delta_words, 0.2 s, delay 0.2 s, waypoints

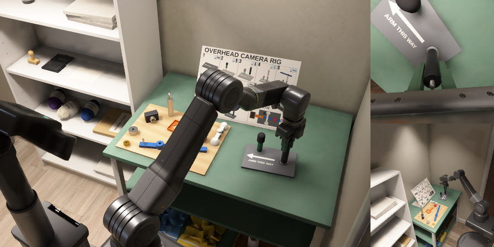R 346 1044 1014, 0 100 0, 77 0 64, 24. Camera 1143, -2 67 74, 100 3 0

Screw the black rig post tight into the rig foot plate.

R down 3 away 1 cw 1 open 18
